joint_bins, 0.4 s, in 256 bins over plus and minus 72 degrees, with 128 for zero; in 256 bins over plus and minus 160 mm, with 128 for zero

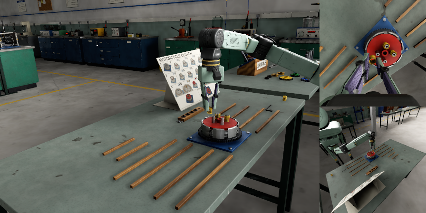R joints -24 113 -87 75 112 -98 131, 477 519 143, 0 0 -100, -50 -86 0, 18. Torso joints 607. Base. Camera -188 1263 468, 76 -57 -31, -61 -79 -4

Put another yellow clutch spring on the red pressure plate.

128 128 128 129 128 128 129 22 128 115 122 125
